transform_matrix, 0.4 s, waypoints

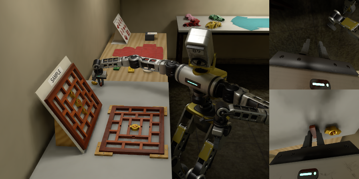R 265 -778 19, -25 -24 -94, 68 -74 0, 15. L 289 321 97, 0 0 -100, -92 -40 0, 29. Base. Camera 1312 917 1028, -56 -68 -48, -77 64 -2
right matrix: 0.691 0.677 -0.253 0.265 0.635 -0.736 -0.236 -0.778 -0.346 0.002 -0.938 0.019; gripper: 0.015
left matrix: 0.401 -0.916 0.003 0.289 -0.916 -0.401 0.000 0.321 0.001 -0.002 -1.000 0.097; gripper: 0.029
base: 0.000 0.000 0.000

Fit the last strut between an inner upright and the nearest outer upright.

right matrix: 0.697 0.670 -0.258 0.265 0.628 -0.743 -0.232 -0.777 -0.346 0.000 -0.938 0.036; gripper: 0.000
left matrix: 0.393 -0.920 -0.001 0.289 -0.920 -0.393 0.004 0.322 -0.004 -0.001 -1.000 0.096
